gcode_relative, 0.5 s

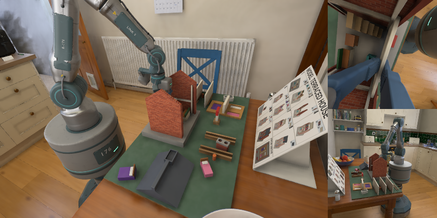R 314 268 867, 0 -1 -100, -99 -16 0, 7. Base. Camera 774 -278 1341, -52 63 -57, 81 58 -9

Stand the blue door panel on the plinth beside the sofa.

G91 G1 X0.2 Y0.7 Z-9.8 A0.0 B0.0 C0.0 S0.5
